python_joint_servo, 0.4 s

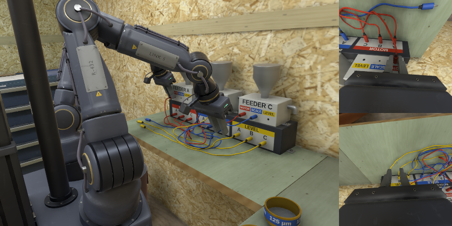R joints 94 -45 77 121 44 45 -40, 421 -196 897, 42 0 -91, -2 100 0, 22. L joints -17 24 -20 89 -15 44 5, 576 258 905, 42 0 -91, -1 100 0, 13. Torso joints 369. Base. Camera -126 -678 1180, 56 77 -30, 80 -60 -5
right.servo_j([1.638, -0.780, 1.348, 2.112, 0.766, 0.786, -0.691])
right.gripper.move(0.022)
left.servo_j([-0.288, 0.419, -0.352, 1.546, -0.258, 0.765, 0.081])
left.gripper.move(0.013)
torso.move(0.369)
base.move(0.000, 0.000, 0.000)

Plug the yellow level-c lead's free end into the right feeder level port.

right.servo_j([1.635, -0.780, 1.346, 2.114, 0.766, 0.786, -0.691])
left.servo_j([-0.288, 0.418, -0.352, 1.549, -0.259, 0.751, 0.081])
left.gripper.move(0.022)
